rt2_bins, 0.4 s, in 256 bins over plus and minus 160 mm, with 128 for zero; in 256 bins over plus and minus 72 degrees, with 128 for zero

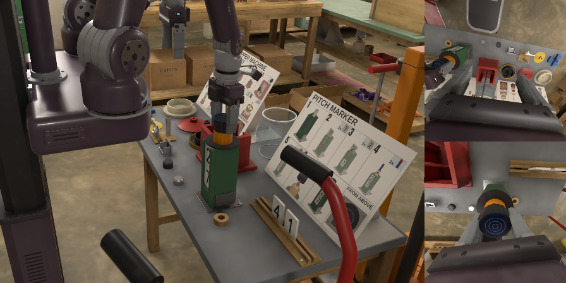R 367 -26 245, -1 -1 -100, 23 -97 0, 55. L 290 177 401, 0 0 -100, 0 100 0, 94. Base. Camera -76 -965 743, 35 81 -47, 92 -38 4

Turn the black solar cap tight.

0 129 128 128 128 127 89 131 128 128 128 128 128 128 0 128 128 128
